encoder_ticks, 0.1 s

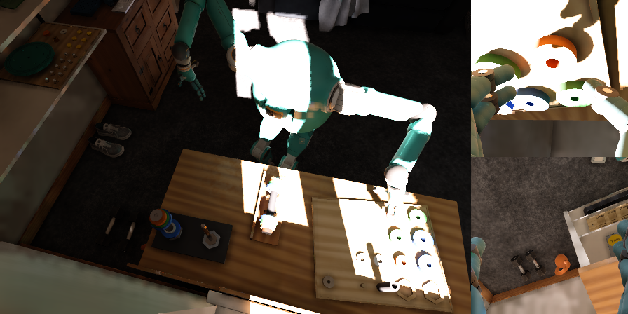R joints 88 146 -77 144 109 -68 -72, 225 -435 190, 0 -1 -100, 0 100 -1, 126, tips 0 -75 146, 12 74 147, -12 74 147. L joints -33 57 45 128 44 -87 7, 202 631 67, 7 47 -88, -100 -1 -8, 68, tips 0 43 145, 12 -42 146, -12 -42 146. Torso joints 403. Base. Camera 833 299 1181, -37 -30 -88, -56 82 -4
3046,3713,1172,3683,3288,1273,1224,126,0,-75,146,12,74,147,-12,74,147,1673,2691,2557,3500,2549,1061,2131,68,0,43,145,12,-42,146,-12,-42,146,403,0,0,2048

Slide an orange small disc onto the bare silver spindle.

3046,3713,1172,3683,3288,1273,1224,126,0,-75,146,12,74,147,-12,74,147,1686,2690,2518,3480,2526,1080,2133,68,0,42,145,12,-42,146,-12,-42,146,403,0,0,2048
